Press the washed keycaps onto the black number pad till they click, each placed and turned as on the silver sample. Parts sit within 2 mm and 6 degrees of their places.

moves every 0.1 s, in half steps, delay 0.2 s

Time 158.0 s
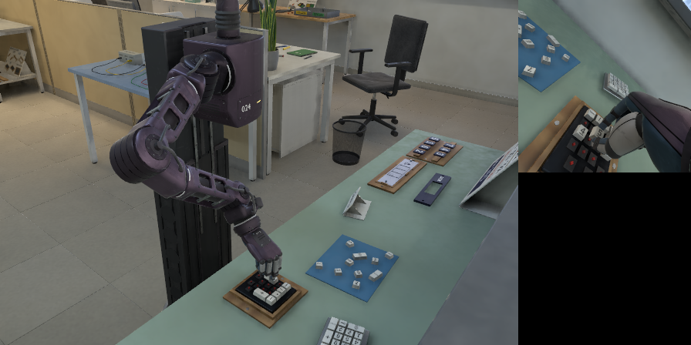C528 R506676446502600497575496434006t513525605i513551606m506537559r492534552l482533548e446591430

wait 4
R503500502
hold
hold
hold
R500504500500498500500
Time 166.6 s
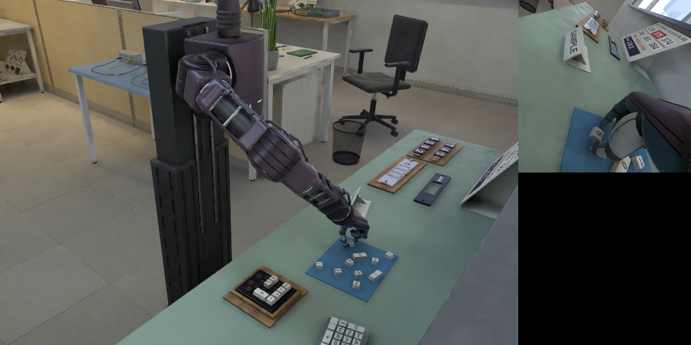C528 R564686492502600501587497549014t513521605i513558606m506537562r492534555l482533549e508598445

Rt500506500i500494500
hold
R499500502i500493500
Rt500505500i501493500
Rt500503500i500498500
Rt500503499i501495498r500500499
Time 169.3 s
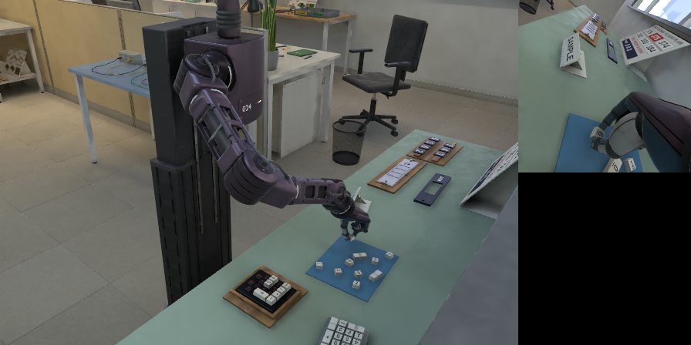C528 R564680492502600501587497549006t512525605i513551605m506537560r492534554l482533547e494612443

R501500503e460562529
R501500503500500500500e465562537
Re466562542
Re469562549
Re472560555
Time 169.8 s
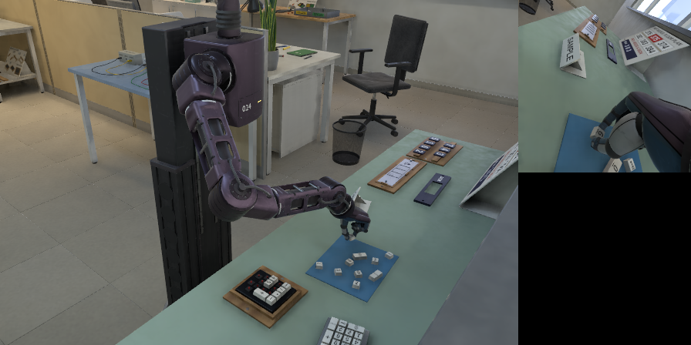C528 R564680492503600502587497549006t513526605i513551605m506537559r491534553l482533547e484627451

R500494500e477550551
R497476501e485526526
R490456494498498499500
R470450476498496499500
R447458457500492500500
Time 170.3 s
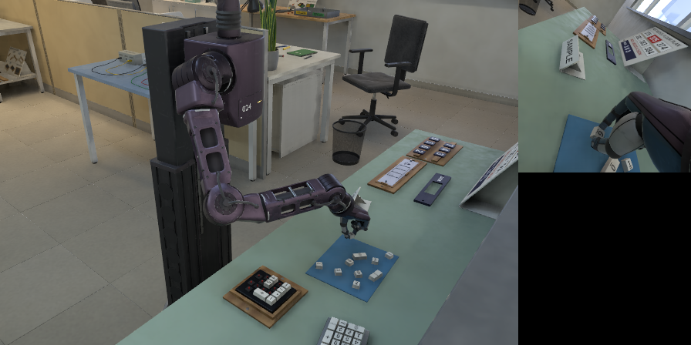C528 R564676492503600501587496549006t513526605i513551605m506537559r491534553l482533547e479636459

R425472440502488501500
R411486428501486503500
R403494421499484502500
R401498420500484500500
R403500421500484500500
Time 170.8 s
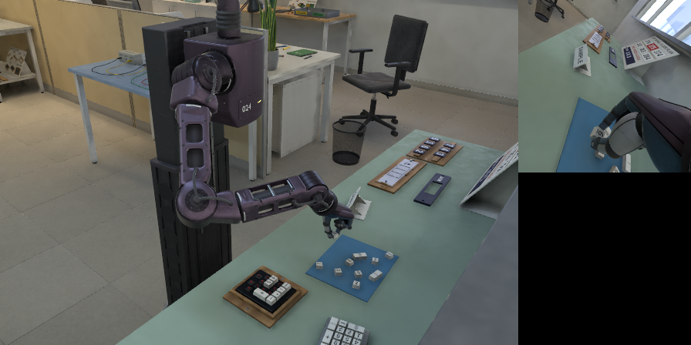C528 R542670474503600501581497559006t513526605i513551605m506537559r491534553l482533547e462626445

R403500421501484503500
R401502420501484503500
R403502421500484500500
R408502425500484500500
R415506429499486502500
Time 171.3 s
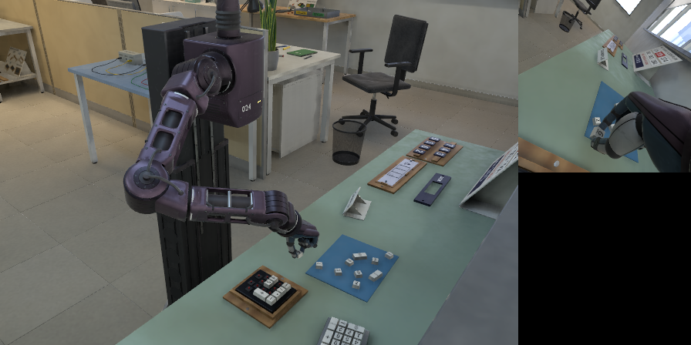C528 R520670456503600502573496568006t513526605i513551605m506537559r491534553l482533547e440609438

R431512441499488502500
R445520455500490500500
R467528474
R485530490
R496520500
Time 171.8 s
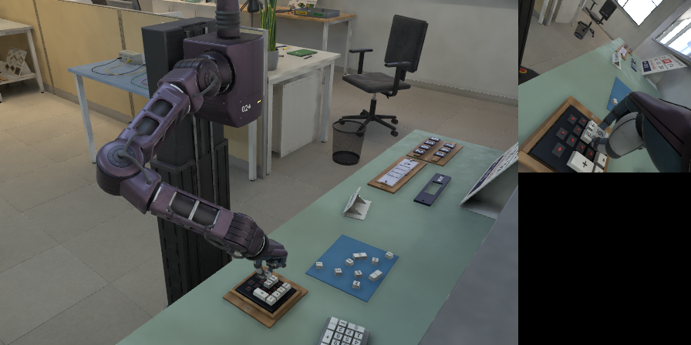C528 R504674443503600503566496575006t513526605i513551605m506537559r491534553l482533547e432601437

R500508500499500502500
hold
hold
hold
hold
hold
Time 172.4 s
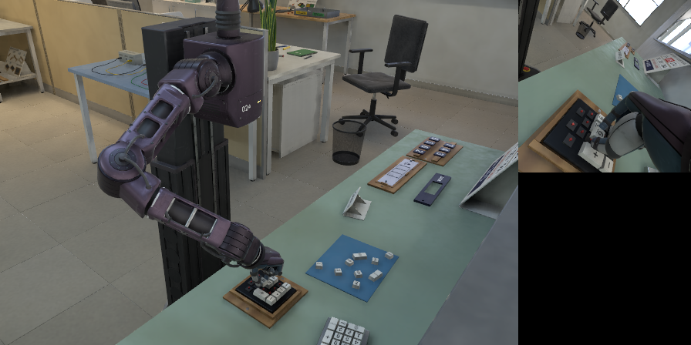C528 R503676442502600502566497575006t513526605i513551605m506537559r491534553l482533547e433602438

R503498502
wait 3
R502504501500496500500
R500510500500492500500
R500512500
R500510500t500503499i500498499
